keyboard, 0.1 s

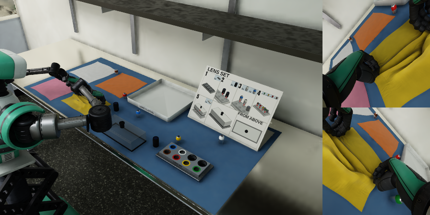R -388 892 1355, -1 100 1, 49 0 87, 0, tips 17 48 118, 21 60 123, 4 61 123, -12 64 122, -28 66 110. L -522 892 1492, -1 100 0, -80 0 -60, 0, tips 17 -49 118, 20 -58 123, 4 -61 123, -12 -63 122, -28 -65 109. Base. Camera 906, 0 55 83, 100 0 0

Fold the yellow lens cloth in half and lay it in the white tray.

R> w1 thumb 0 -2 1 index 0 0 1 L> d1 w1 thumb 0 1 1 middle 0 1 1 ring 0 1 0 little 0 1 0
